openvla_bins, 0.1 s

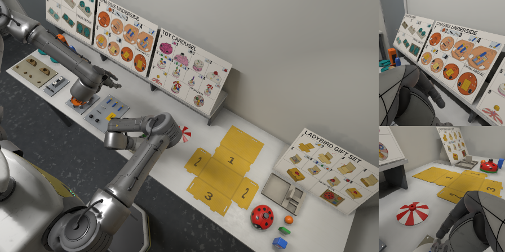R -204 78 1217, 14 -4 99, 94 31 -12, 2, tips 16 37 134, 17 62 135, 7 48 68, -11 46 61. L -342 -208 1090, 50 12 86, 49 78 -40, 15, tips 15 -29 134, 16 -73 135, 7 -47 80, -11 -43 71. Base. Camera 2015, 4 -48 -88

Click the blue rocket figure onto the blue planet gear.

128 128 127 128 128 128 10 127 126 128 128 130 128 128 128 128 128 128 128 128 128 128 128 128 128 36 128 128 128 128 128 128 128 128 128 128 128 128 128 128 128
